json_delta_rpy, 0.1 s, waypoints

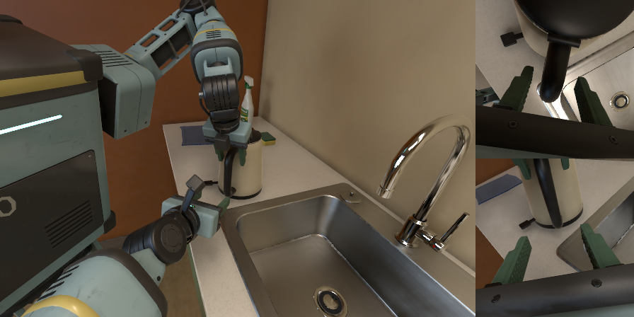R 303 248 122, -8 95 -30, 100 8 0, 64. L 295 374 168, -2 35 -94, 100 7 1, 54. Camera 516 -111 469, -34 80 -49, 91 41 4

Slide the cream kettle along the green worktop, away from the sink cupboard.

{"right": {"position": {"x": 0.1, "y": -0.1, "z": -0.2}, "rotation": {"roll": -0.3, "pitch": 0.2, "yaw": -0.2}}, "left": {"position": {"x": 0.0, "y": 1.4, "z": -11.3}, "rotation": {"roll": -0.2, "pitch": -0.1, "yaw": 0.8}, "grip": 0.38}}
